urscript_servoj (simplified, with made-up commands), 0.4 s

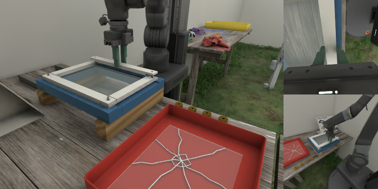R joints -18 16 110 0 54 109, 399 40 124, 0 0 -100, -100 1 0, 29. Torso joints 413. Base. Camera 905 496 336, -73 -51 -46, -58 82 1
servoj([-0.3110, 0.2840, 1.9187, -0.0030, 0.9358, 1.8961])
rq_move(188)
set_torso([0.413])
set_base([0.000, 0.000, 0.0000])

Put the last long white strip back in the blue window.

servoj([-0.3141, 0.2886, 1.9292, -0.0034, 0.9204, 1.8990])
rq_move(255)
set_base([0.000, 0.000, 0.0002])
